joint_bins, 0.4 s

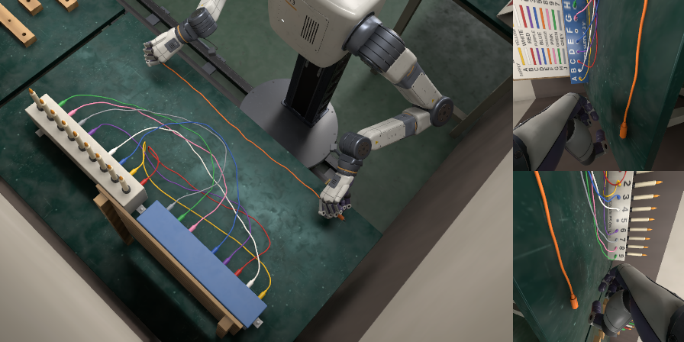R joints -22 32 -5 139 -21 -76 -4, 390 -371 49, 18 -72 -66, 97 23 2, 9, tips 18 30 107, 18 64 108, 7 44 74, -9 40 66, -21 39 59. L joints -33 36 12 138 -6 -62 -9, 381 434 50, 23 71 -66, -95 30 -1, 9, tips 18 -30 107, 18 -64 108, 7 -44 74, -10 -40 66, -22 -39 59. Torso joints 636. Base. Camera 933 434 1490, -31 -18 -93, -68 73 9

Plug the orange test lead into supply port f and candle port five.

134 106 123 118 97 111 142 23 128 128 128 128 128 128 128 128 128 128 128 128 128 128 128 139 104 120 123 96 110 141 24 128 128 128 128 128 128 128 128 128 128 128 128 128 128 128 127 128 128 128
